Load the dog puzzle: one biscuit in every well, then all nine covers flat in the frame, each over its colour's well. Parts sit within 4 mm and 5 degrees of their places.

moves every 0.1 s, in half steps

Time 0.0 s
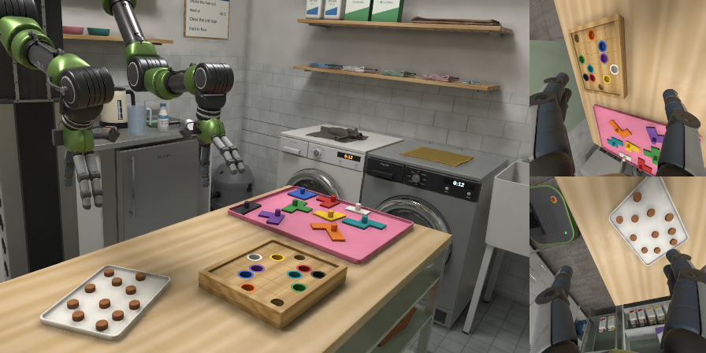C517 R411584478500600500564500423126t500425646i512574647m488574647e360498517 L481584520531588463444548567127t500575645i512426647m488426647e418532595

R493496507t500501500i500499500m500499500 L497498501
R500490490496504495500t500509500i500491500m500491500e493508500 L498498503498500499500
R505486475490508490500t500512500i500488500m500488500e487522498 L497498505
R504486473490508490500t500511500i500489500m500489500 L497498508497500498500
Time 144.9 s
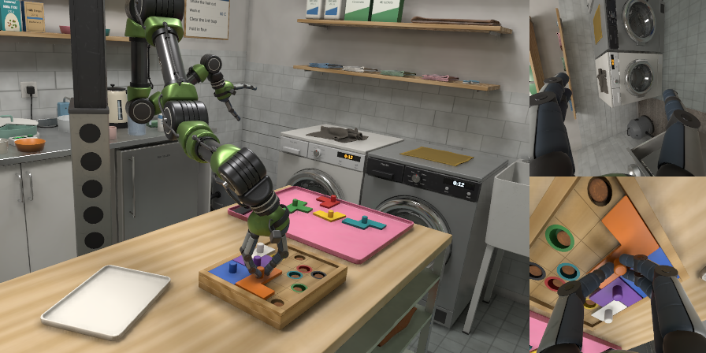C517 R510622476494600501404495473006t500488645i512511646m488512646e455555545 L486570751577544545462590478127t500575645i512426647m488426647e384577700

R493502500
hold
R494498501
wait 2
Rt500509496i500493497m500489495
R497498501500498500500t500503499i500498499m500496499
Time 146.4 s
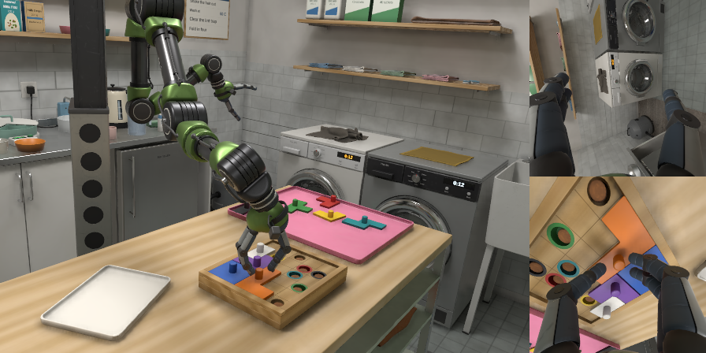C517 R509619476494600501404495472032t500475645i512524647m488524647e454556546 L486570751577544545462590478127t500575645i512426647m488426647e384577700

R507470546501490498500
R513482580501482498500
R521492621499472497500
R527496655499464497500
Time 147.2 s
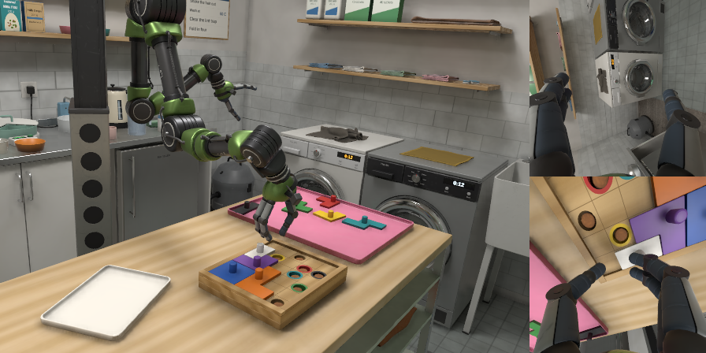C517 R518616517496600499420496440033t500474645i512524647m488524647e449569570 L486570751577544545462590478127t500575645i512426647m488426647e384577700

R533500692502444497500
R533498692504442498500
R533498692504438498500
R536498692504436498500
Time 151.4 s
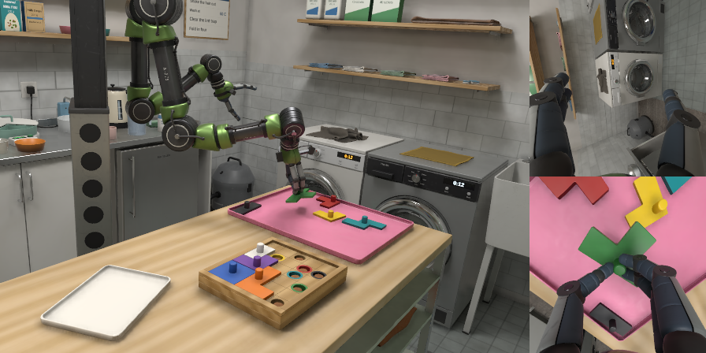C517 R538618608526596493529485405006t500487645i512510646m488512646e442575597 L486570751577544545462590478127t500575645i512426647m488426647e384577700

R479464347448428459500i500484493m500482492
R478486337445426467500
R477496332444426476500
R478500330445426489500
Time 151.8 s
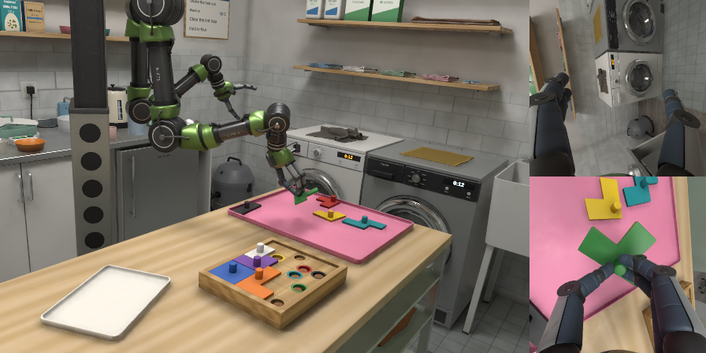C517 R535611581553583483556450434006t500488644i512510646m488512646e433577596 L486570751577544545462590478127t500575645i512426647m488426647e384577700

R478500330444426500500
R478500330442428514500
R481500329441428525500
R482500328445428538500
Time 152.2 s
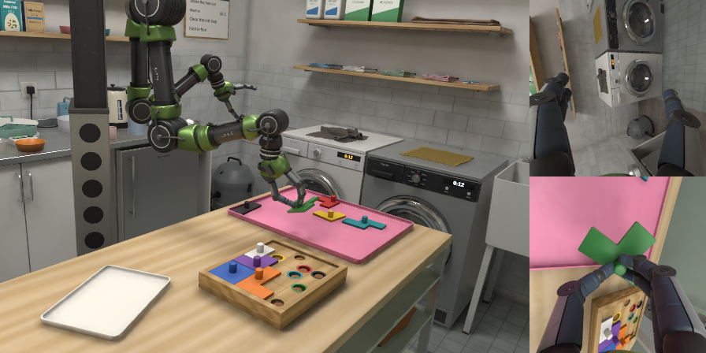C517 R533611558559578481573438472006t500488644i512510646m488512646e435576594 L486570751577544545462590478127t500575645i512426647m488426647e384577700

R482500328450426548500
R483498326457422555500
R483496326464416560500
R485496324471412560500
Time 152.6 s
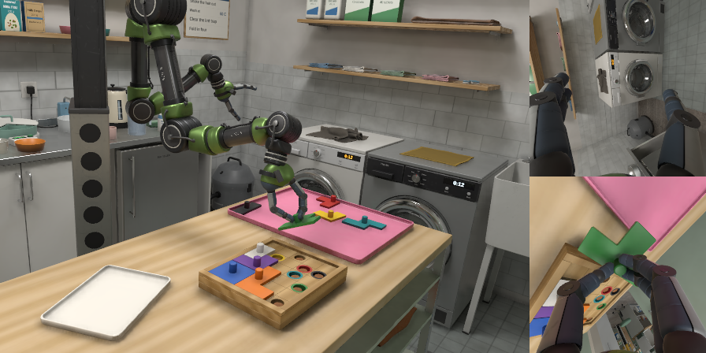C517 R531612529545587483588460526005t500488644i512510646m488512646e448573585 L486570751577544545462590478127t500575645i512426647m488426647e384577700

R485496324474410560500
R485496324479406556500
R483496326482402551500
R483494326488400545500
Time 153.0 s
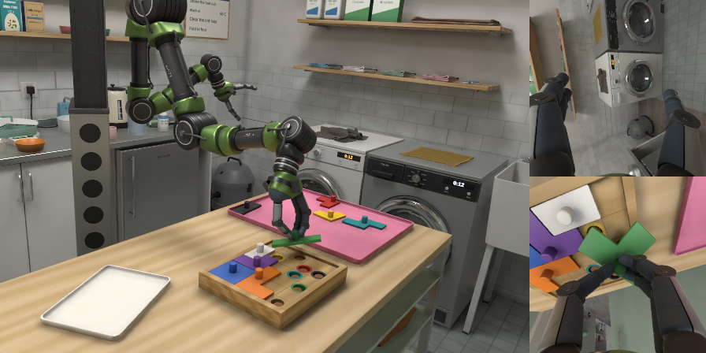C517 R528612502525596490571490570005t500488644i512510646m488512646e459567572 L486570751577544545462590478127t500575645i512426647m488426647e384577700

R481496329493398539500
R483494338500402532500
R484496351506408526500
R487498374510422521500
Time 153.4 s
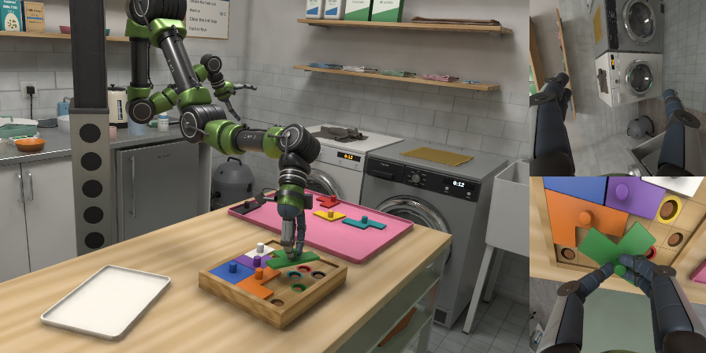C517 R526612477509600498527499596005t500488644i512510646m488512646e465558557 L486570751577544545462590478127t500575645i512426647m488426647e384577700

R490502398511436515500
R494514431509454511500
R496526456507470507500
R496534478
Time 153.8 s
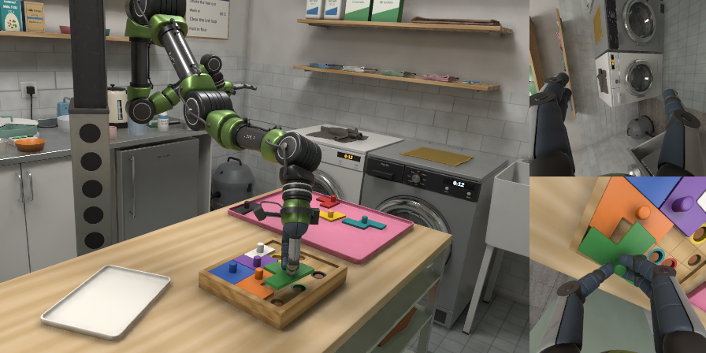C517 R525614464500600506498494600005t500488644i512510646m488512646e469547545 L486570751577544545462590478127t500575645i512426647m488426647e384577700

R497532491
R497524498
R498514499
R497508501
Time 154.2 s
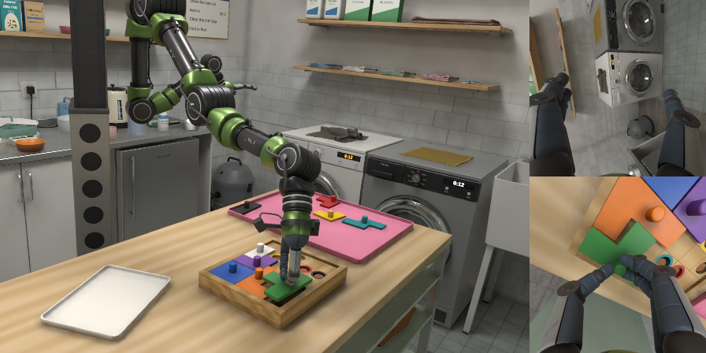C517 R524619462499600506495494600005t500488644i512510646m488512646e471544542 L486570751577544545462590478127t500575645i512426647m488426647e384577700

Rt500519491i500483492m500482491
hold
hold
hold
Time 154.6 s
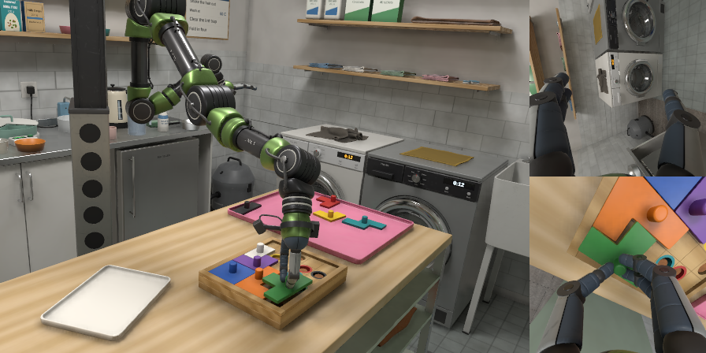C517 R524619462499600506495494600005t500488644i512510646m488511646e471544542 L486570751577544545462590478127t500575645i512426647m488426647e384577700

R498496503499492497500
R499498504498488496500
R499500504498488496500
R498504503
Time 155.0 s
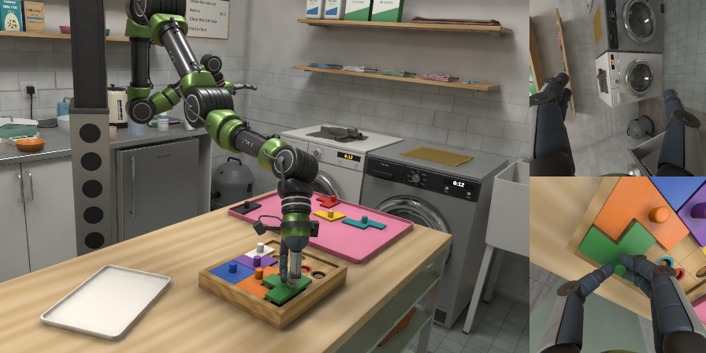C517 R525620463500600506491494599005t500488644i512510646m488511646e470546543 L486570751577544545462590478127t500575645i512426647m488426647e384577700

R498508503
R497512501
R497512501
R498510499
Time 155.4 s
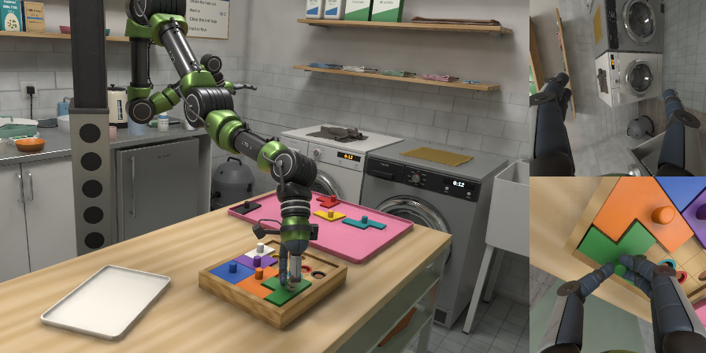C517 R525622463500600505489495599005t500488644i512510646m488511646e470546543 L486570751577544545462590478127t500575645i512426647m488426647e384577700

R497506498
R498504496
hold
hold
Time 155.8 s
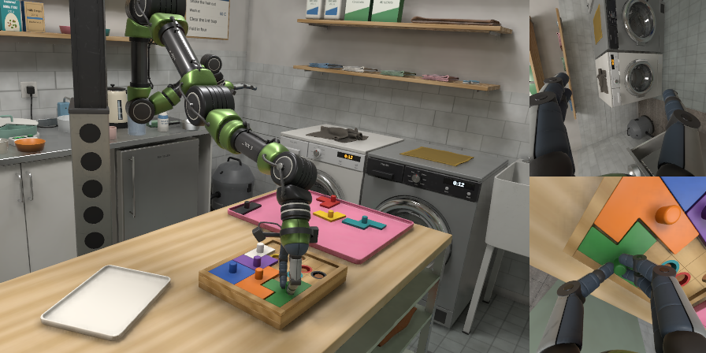C517 R525623462500600505489495599005t500488644i512510646m488511646e470544542 L486570751577544545462590478127t500575645i512426647m488426647e384577700

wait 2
Rt500514494i500487494m500486494
R497498501501498498500t500505498i500495498m500495498
Rt500499500i500501500m500501500
Rt500498500i500502500m500502500
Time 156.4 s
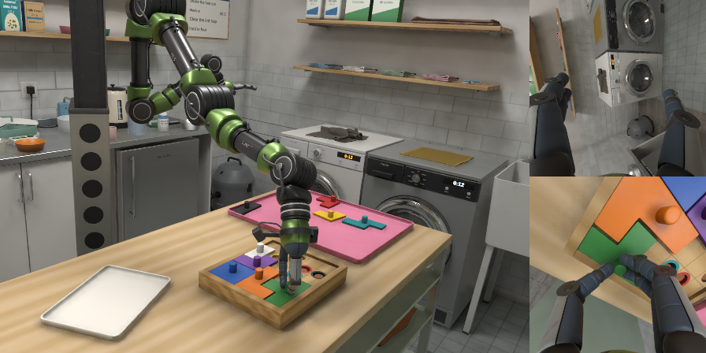C517 R525623462501600506489495599007t500487645i512511646m488512646e470544542 L486570751577544545462590478127t500575645i512426647m488426647e384577700

Rt500497500i500503500m500503500
R497496501t500496500i500504500m500503500
R498488503t500489501i500513500m500511500
R501478506500502500500t500491501i500514500m500511500
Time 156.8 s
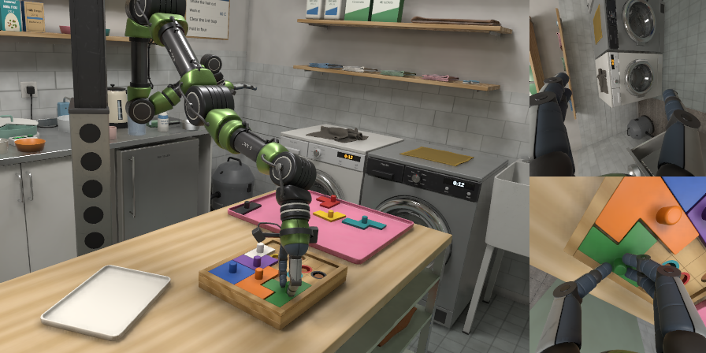C517 R525623462501600506488494599015t500483645i512515646m488516647e470544542 L486570751577544545462590478127t500575645i512426647m488426647e384577700

R517478521498514499500i500509500m500507500
R541482540497528498500t500497500i500503500
R571490573492548494500i500499500
R599494599490568490500
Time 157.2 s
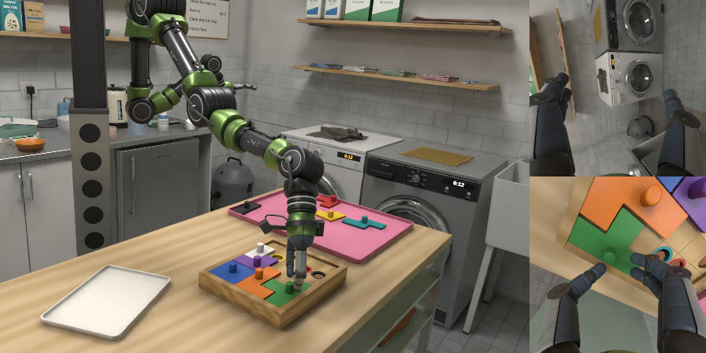C517 R530620467503600504500496600033t500475645i512525646m488525647e472546545 L486570751577544545462590478127t500575645i512426647m488426647e384577700

R614496624487584484500
R616496638485594480500
R611496646487598477500
R603496651489600473500
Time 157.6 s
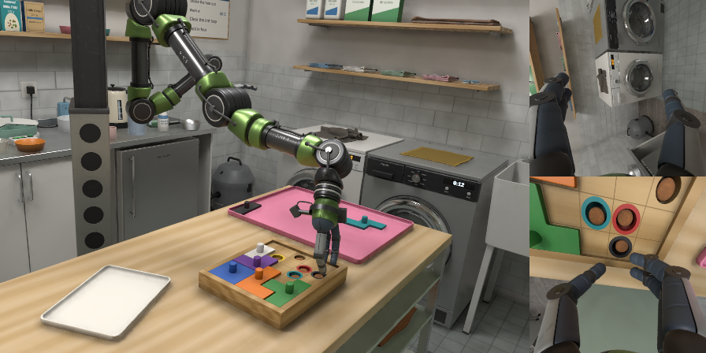C517 R548620487512599494545500589033t500474645i512524646m488525647e482546556 L486570751577544545462590478127t500575645i512426647m488426647e384577700

R591496654493602471500
R581496658499602470500
R569498661508600471500
R559498664516600470500
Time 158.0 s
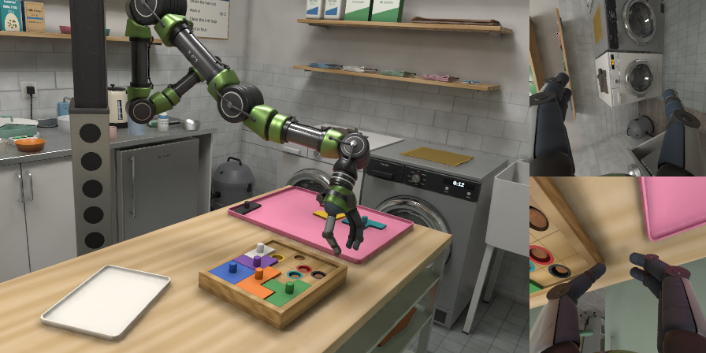C517 R563620511521596483584491553033t500474645i512524646m488525647e490544566 L486570751577544545462590478127t500575645i512426647m488426647e384577700

R547496668523598474500
R538496671526598476500
R527496676526598479500
R518498679526598479500
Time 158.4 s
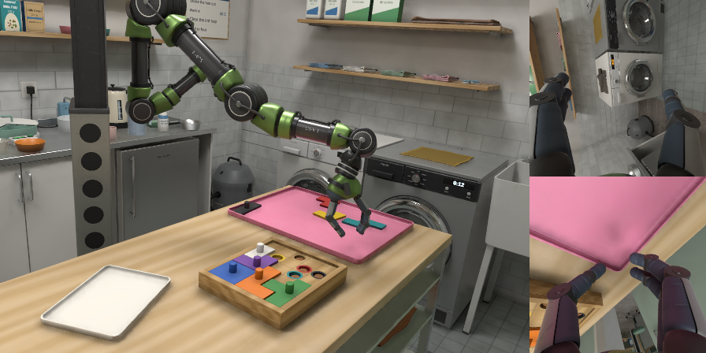C517 R569620533525595482597476509033t500474645i512524646m488525647e492545575 L486570751577544545462590478127t500575645i512426647m488426647e384577700

R505498683525596478500
R496498686524596480500
R485498684526592486500
R478498677531588494500
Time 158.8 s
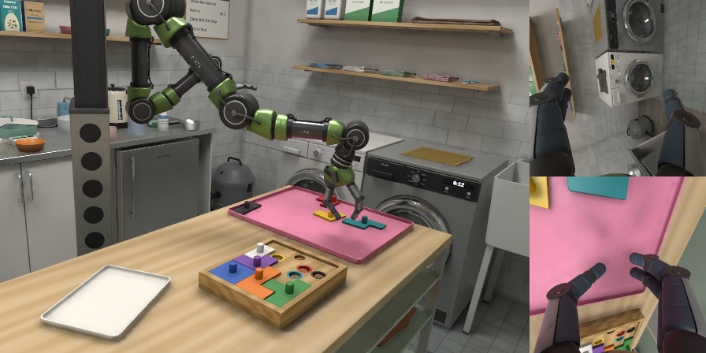C517 R571620565525595479582468452033t500474645i512524646m488525647e486553585 L486570751577544545462590478127t500575645i512426647m488426647e384577700

R475500657532578507500
R475504636532566517500
R480512603530550523500
R485522572527536524500
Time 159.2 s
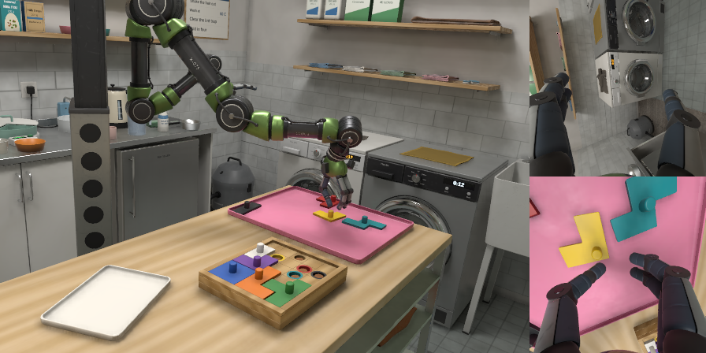C517 R567620586514598485561479423033t500474645i512524646m488525647e485556591 L486570751577544545462590478127t500575645i512426647m488426647e384577700

R491522542524522521500
R494516520520512516500
R495506507516504511500
R496502502510502507500
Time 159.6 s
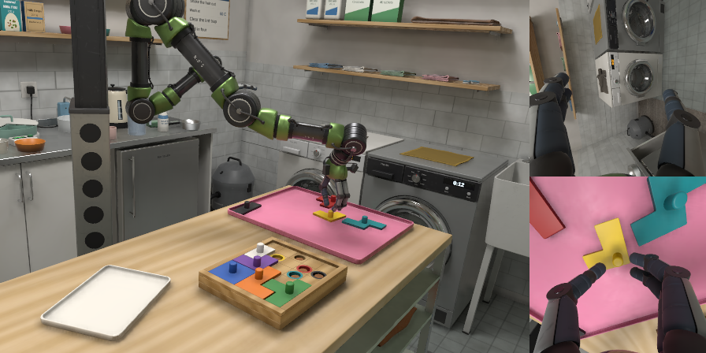C517 R566624593501600497552497415033t500474645i512524646m488525647e490551590 L486570751577544545462590478127t500575645i512426647m488426647e384577700

hold
hold
hold
hold
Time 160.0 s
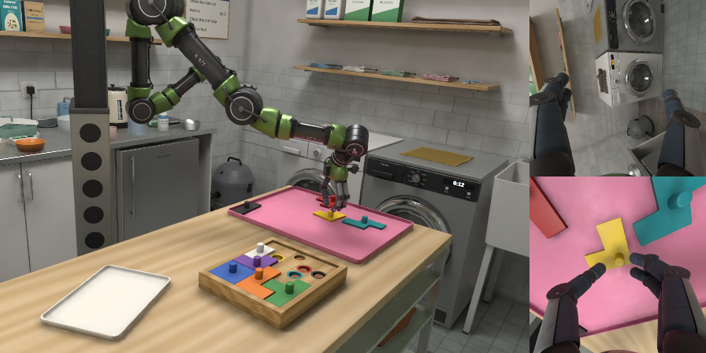C517 R566624593499600500552500414033t500474645i512524646m488525647e491550589 L486570751577544545462590478127t500575645i512426647m488426647e384577700

R496514502t500504500i500496500m500496500
R496530502501500498500t500505500m500495500
R495534504t500505500i500495500m500495500
R496526502t500505500i500495500m500495500
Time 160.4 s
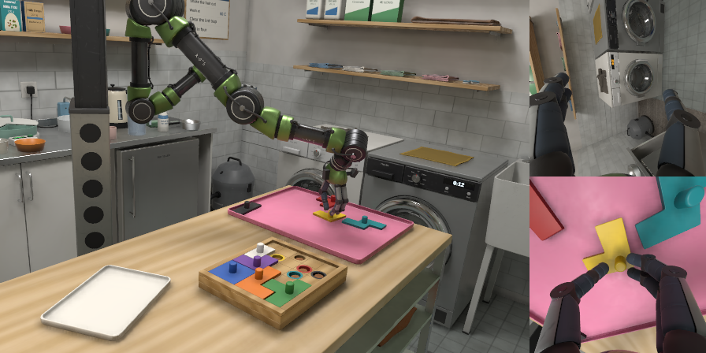C517 R565628594500600500552500414023t500479645i512520646m488520647e492549589 L486570751577544545462590478127t500575645i512426647m488426647e384577700

Rt500505500i500495500m500495500
Rt500505500i500495500m500495500
Rt500505500i500495500m500495500
R497500501t500505500i500495500m500495500
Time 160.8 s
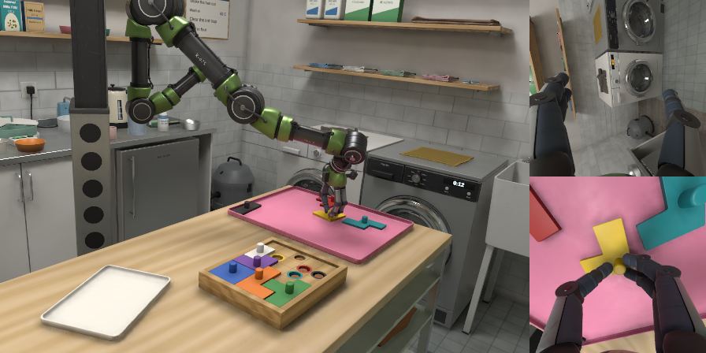C517 R565630594500600500552500414012t500485645i512514646m488515647e492549589 L486570751577544545462590478127t500575645i512426647m488426647e384577700

Rt500505500i500495500m500495500
Rt500499500i500495500m500499500
Rt500505498i500497499m500496498
Rt500513494i500492496m500489495
Rt500520490i500487493m500485493
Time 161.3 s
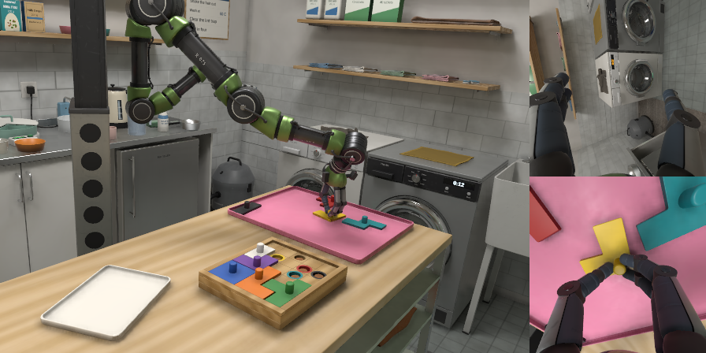C517 R565630594500600500552500414007t500487645i512511646m488512646e492549589 L486570751577544545462590478127t500575645i512426647m488426647e384577700

R497496501499500497500t500516493i500490495m500488495
R496488499493500485500i500490496
R493476500488498472500t500514494
R491452489482492459500
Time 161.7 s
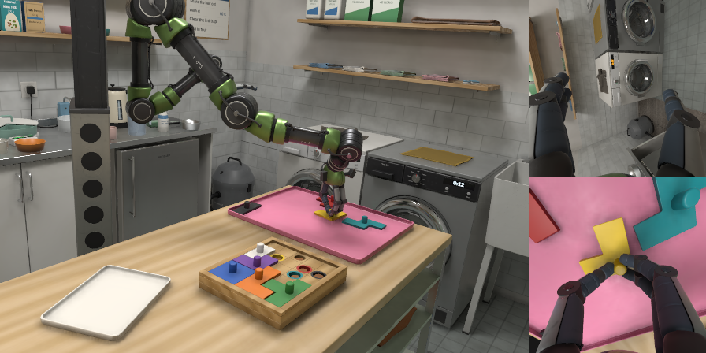C517 R566628593508600496552493415006t500488644i512511646m488512646e487554590 L486570751577544545462590478127t500575645i512426647m488426647e384577700

R485426473477482453500
R478418436471466451500t500515493i500489495m500487495
R470426402463448455500t500517492i500487494m500485494
R461448369457434461500t500519491i500485494m500483493
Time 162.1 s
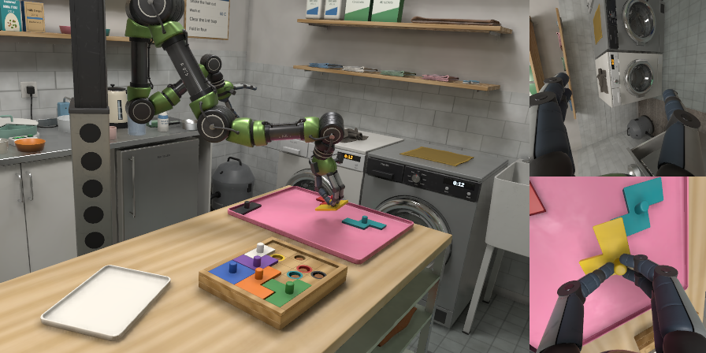C517 R563617583535592486562466429006t500488644i512511646m488512646e471565591 L486570751577544545462590478127t500575645i512426647m488426647e384577700

R454470352453424470500t500520490i500485493
R445488343452418484500
R439496342452416496500
R430498343456416508500
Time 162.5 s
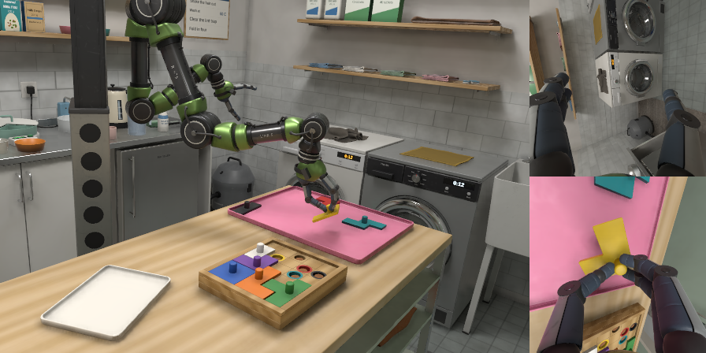C517 R556614559552584483579446471006t500489644i512511646m488512646e460570588 L486570751577544545462590478127t500575645i512426647m488426647e384577700

R425498344460416519500
R417498349465416529500
R412498352468416536500
R409498360475416543500
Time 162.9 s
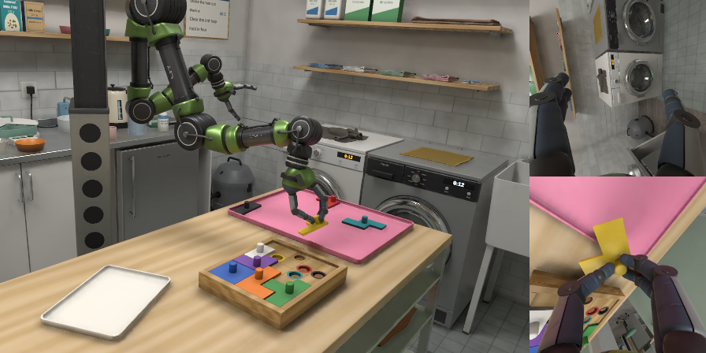C517 R544614536546588490588457520006t500489644i512511646m488512646e457570583 L486570751577544545462590478127t500575645i512426647m488426647e384577700

R408498369480420547500
R414500385486428549500
R421506402492438548500
R439514427497452544500
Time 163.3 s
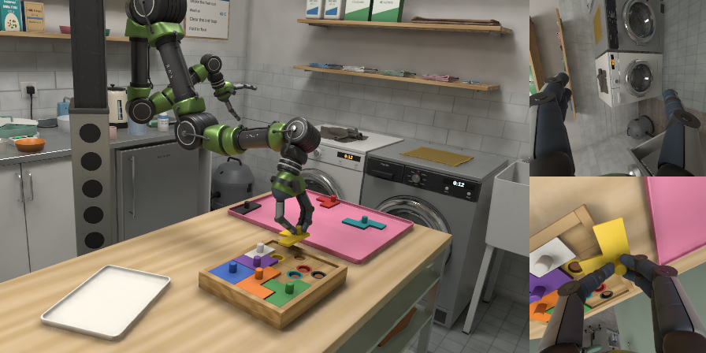C517 R532615520528596496582478552006t500489644i512511646m488512646e458569577 L486570751577544545462590478127t500575645i512426647m488426647e384577700

R456522448500464539500
R472522466505478532500
R485516483507488525500
R491508492508494517500
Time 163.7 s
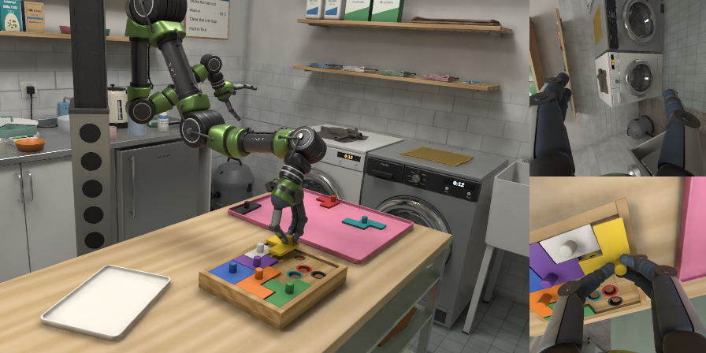C517 R526619513508600502576492565006t500489644i512511646m488512646e463565572 L486570751577544545462590478127t500575645i512426647m488426647e384577700

R495502497507498512500
hold
hold
hold
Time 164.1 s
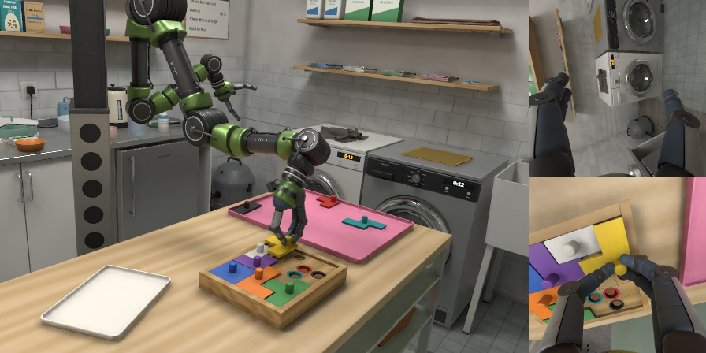C517 R525619512504600504576494565006t500489644i512511646m488512646e465564571 L486570751577544545462590478127t500575645i512426647m488426647e384577700

Rt500519491i500484493m500482492
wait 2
R499498502498498499500
R499500504497498498500
R499502504
R498506503
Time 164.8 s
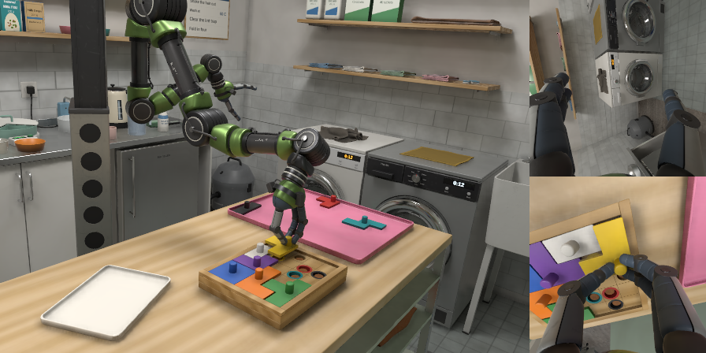C517 R526620513505600503575494566006t500489644i512511646m488512646e465564571 L486570751577544545462590478127t500575645i512426647m488426647e384577700

R499508502
R497512501
R497512501
R496510502
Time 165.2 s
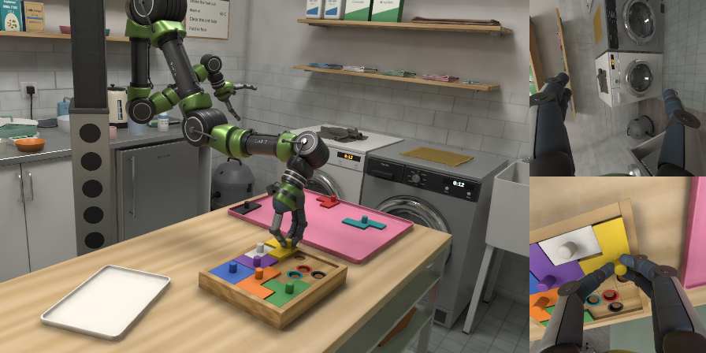C517 R526621513505600503575494566006t500489644i512511646m488512646e465564571 L486570751577544545462590478127t500575645i512426647m488426647e384577700

R496508502
R493504503
hold
hold
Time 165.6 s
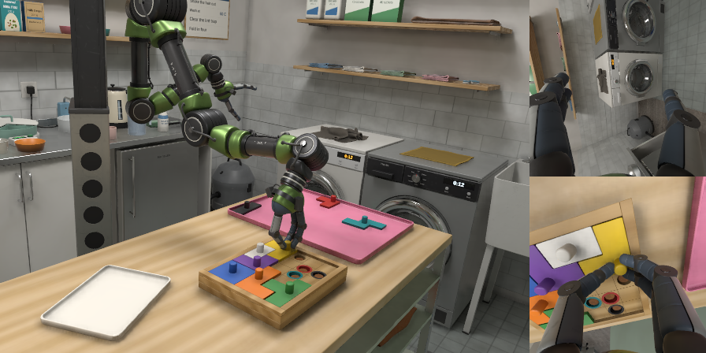C517 R525623513505600503575494566006t500489644i512511646m488512646e464564571 L486570751577544545462590478127t500575645i512426647m488426647e384577700

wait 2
Rt500510496i500492497m500491497
Rt500499500i500499500m500499500
R497498501500498500500t500499500i500501500m500501500
Rt500498500i500503500m500503500
Rt500497500i500504500m500504500
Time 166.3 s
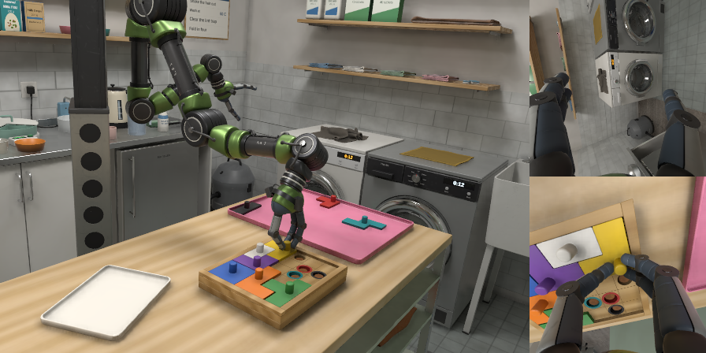C517 R525623513505600503575494566010t500486645i512513646m488514647e464565571 L486570751577544545462590478127t500575645i512426647m488426647e384577700

R498498503t500492500i500509500m500508500
R498488503t500489500i500512500m500511499
R495480507i500509500m500507500
R490478525500492500500t500495501i500504500
